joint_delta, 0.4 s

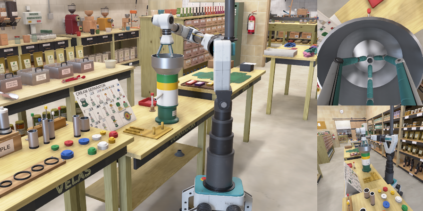R joints 99 66 -73 123 -74 108 58, 349 -238 362, -3 0 -100, -100 -5 3, 26, tips 0 -19 198, 17 10 199, -17 10 199. Torso joints 343. Base. Camera 128 1944 773, 12 -95 -29, -99 -13 0

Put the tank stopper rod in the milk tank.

R690473417395590562456513t500494501i504503500m494504500 B500500500
